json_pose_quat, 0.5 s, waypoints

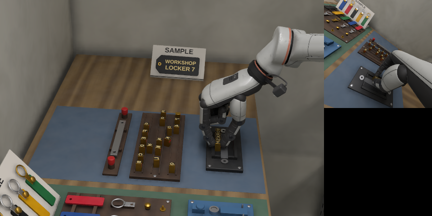R 484 -141 40, 1 2 -100, 96 28 1, 0, tips 21 51 176, 23 81 178, 10 64 89, -14 61 80, -31 60 72. Base. Camera 170 947 799, 34 -79 -51, -91 -41 3
{"arm": {"position": [0.484, -0.141, 0.040], "rotation": [0.002, -0.599, -0.801, -0.009], "gripper": 0.000, "thumb": [0.021, 0.051, 0.176], "index": [0.023, 0.081, 0.178], "middle": [0.010, 0.064, 0.089], "ring": [-0.014, 0.061, 0.080], "little": [-0.031, 0.060, 0.072]}, "base": [0.000, 0.000, 0.000]}

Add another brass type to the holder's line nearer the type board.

{"arm": {"position": [0.484, -0.143, 0.039], "rotation": [0.001, -0.599, -0.801, -0.009], "gripper": 0.002, "thumb": [0.022, 0.050, 0.177], "index": [0.023, 0.083, 0.178], "ring": [-0.014, 0.061, 0.079], "little": [-0.031, 0.059, 0.072]}}
